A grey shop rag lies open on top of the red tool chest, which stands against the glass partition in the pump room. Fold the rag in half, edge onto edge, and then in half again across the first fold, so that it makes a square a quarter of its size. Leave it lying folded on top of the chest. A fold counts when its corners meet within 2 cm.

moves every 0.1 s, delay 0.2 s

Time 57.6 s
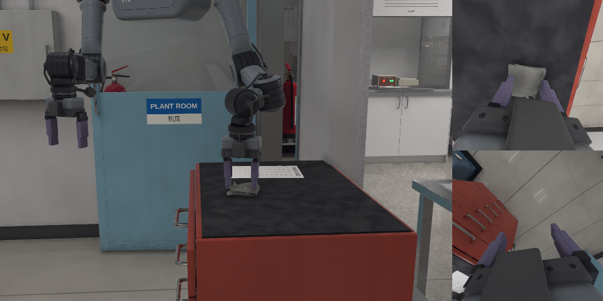C511 R390559564500600500409501541094e382509654 L509581537499600500402499518056e513510613

L500483500500500499500e459503496
L499489502e472501497
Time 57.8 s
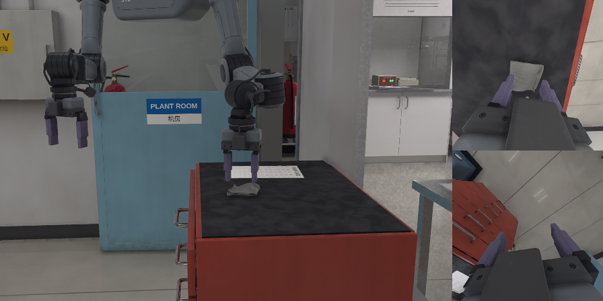C511 R390559564500600500409501541094e382509654 L509576536499600500402499518056e505511612

L501494501e486500498
Le496499499
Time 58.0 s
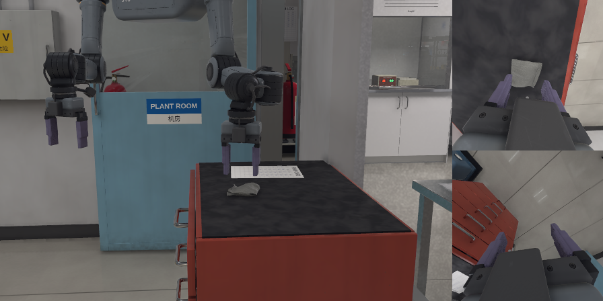C511 R390559564500600500409500541094e382509654 L509572536499600500402499518070e496511611

hold
hold
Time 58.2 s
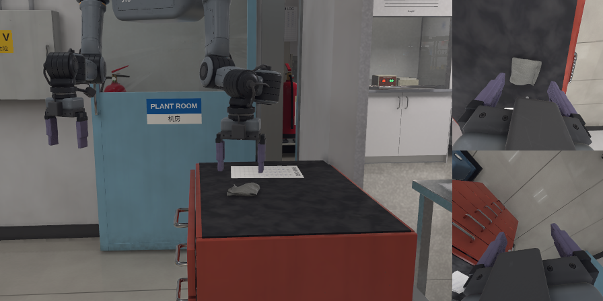C511 R390559564500600500409500541094e382510654 L509570537500600500402500518094e492512611

hold
hold
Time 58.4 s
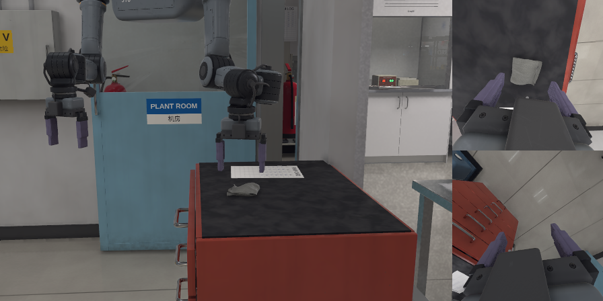C511 R390559564500600500409501541094e382510654 L509570537500600500402500518094e492511610

Le500501504
Le500502510
Le500503514
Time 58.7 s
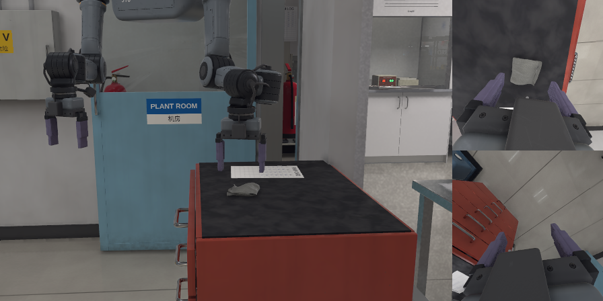C511 R390559564500600500409501541094e382510654 L509570537500600500402500518094e492511610

Le500503515
Le500503515
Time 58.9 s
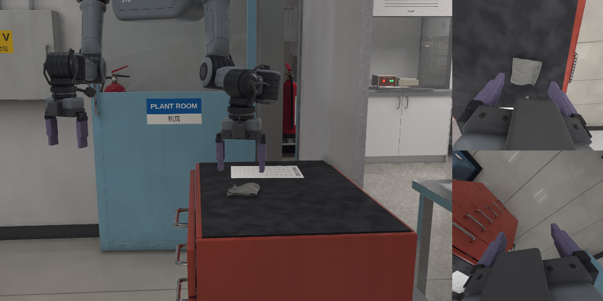C511 R390559564500600500409501541094e382510654 L509570537500600500402500518094e492512612

Le500502514
Le500502513
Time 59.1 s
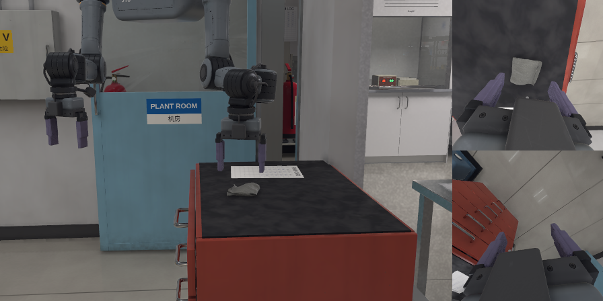C511 R390559564500600500409501541094e382510654 L509570537500600500402500518094e492513615

Le500502512
Le501501511
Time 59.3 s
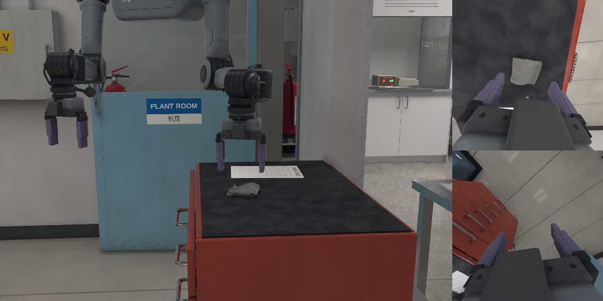C511 R390559564500600500409501541094e382510654 L509570537500600500402500518094e492513618

Le502501510
Le502501509
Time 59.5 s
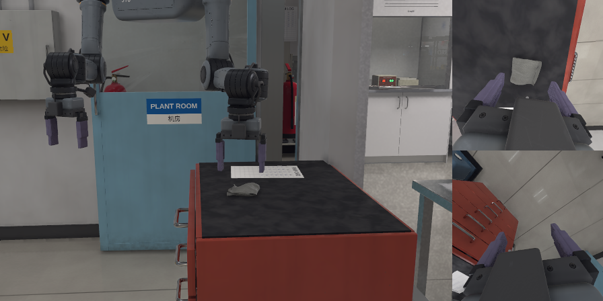C511 R390559564500600500409501541094e382510654 L509570537500600500402500518094e492514621

L500500500
Le503500506
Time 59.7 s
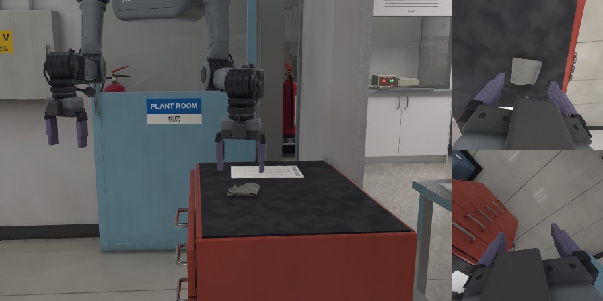C511 R390559564500600500409501541094e382509654 L509570537500600500402500518094e492514623

hold
Le504501504
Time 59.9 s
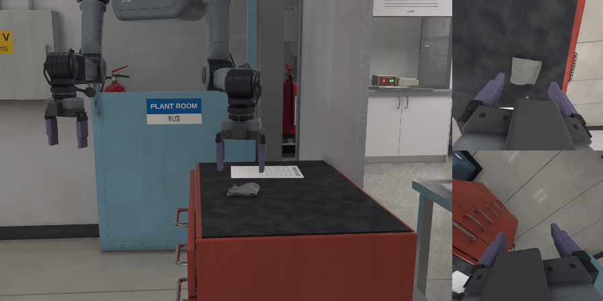C511 R390559564500600500409501541094e382510654 L509570537500600500402500518094e492514624

hold
Le505500501
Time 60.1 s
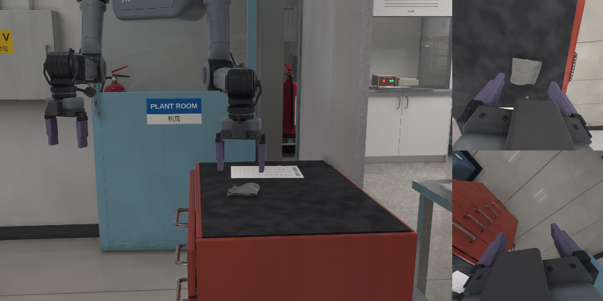C511 R390559564500600500409501541094e382509654 L509570537500600500402500518094e493514625

hold
Le505499497
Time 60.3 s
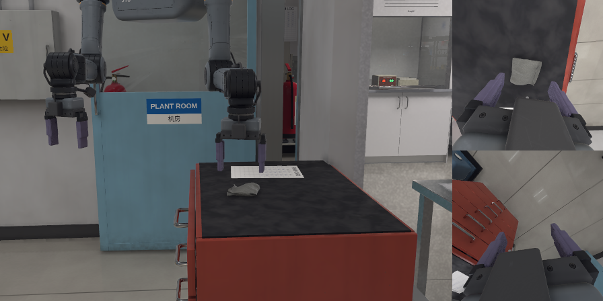C511 R390559564500600500409501541094e382510654 L509570537500600500402500518094e494514626

hold
Le505500494
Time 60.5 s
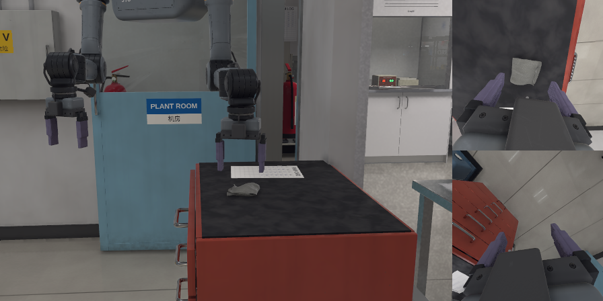C511 R390559564500600500409501541094e382509654 L509570537500600500402500518094e495514626

L500498500
L500491500
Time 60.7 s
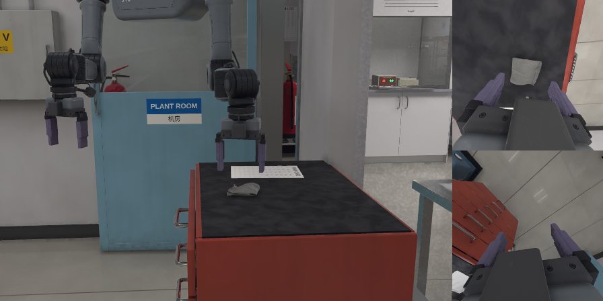C511 R390559564500600500409501541094e382509654 L509570536500600500402500518094e496514625

L500483500
L500476500e515498497
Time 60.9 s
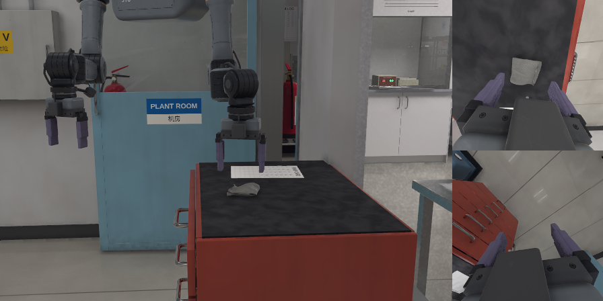C511 R390559564500600500409501541094e382510654 L509570536500600500402500518094e497514624

L500474500
L501478500
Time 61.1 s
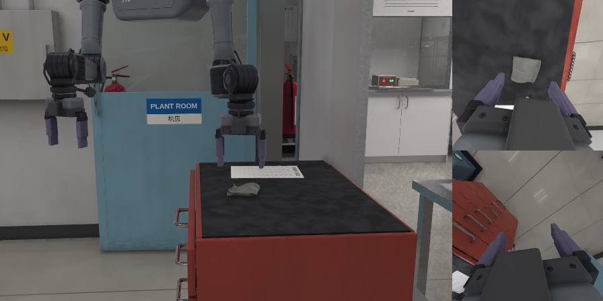C511 R390559564500600500409501541094e382510654 L509566537500600500402500518094e499514624

L500485500
L500493500
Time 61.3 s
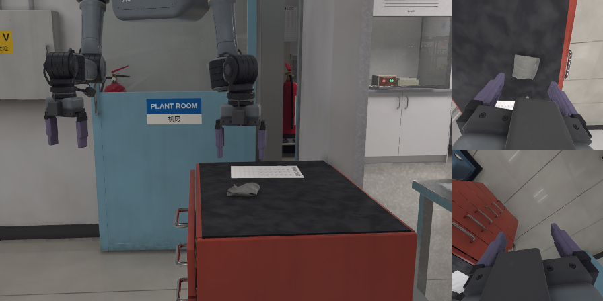C511 R390559564500600500409501541094e382509654 L509560536500600500402500518094e503513624

hold
hold
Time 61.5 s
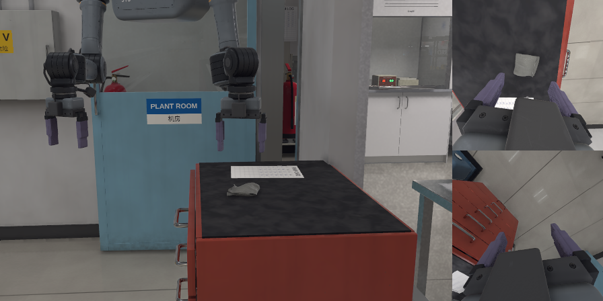C511 R390559564500600500409501541094e382509654 L509557537500600500402500518094e505513624

hold
hold
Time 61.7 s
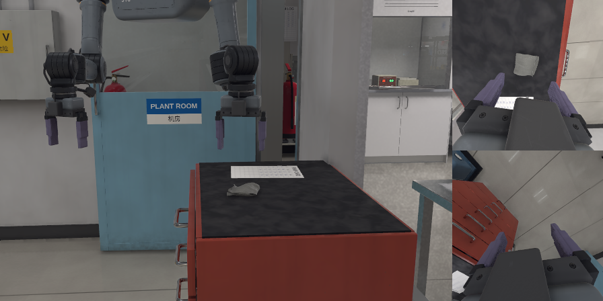C511 R390559564500600500409501541094e382509654 L509556537500600500402500518094e505513623

hold
hold
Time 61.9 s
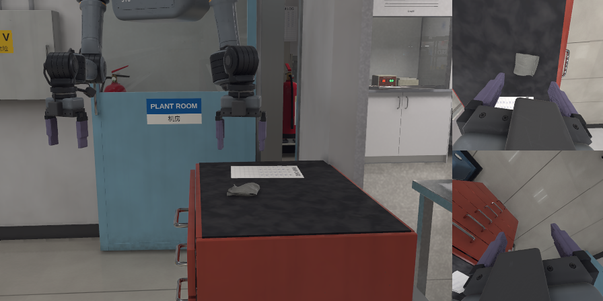C511 R390559564500600500409501541094e382509654 L509556537500600500402500518094e505513623

hold
hold
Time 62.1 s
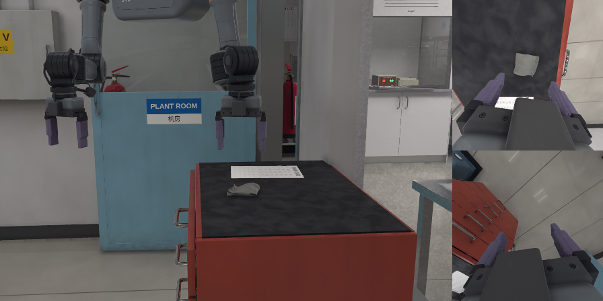C511 R390559564500600500409501541094e382509654 L509556537500600500402500518094e505513623

hold
hold
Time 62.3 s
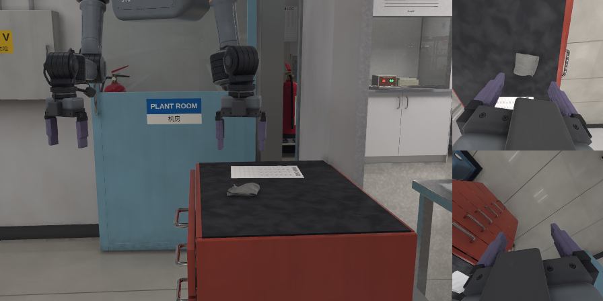C511 R390559564500600500409501541094e382509654 L509556537500600500402500518094e505513623

done
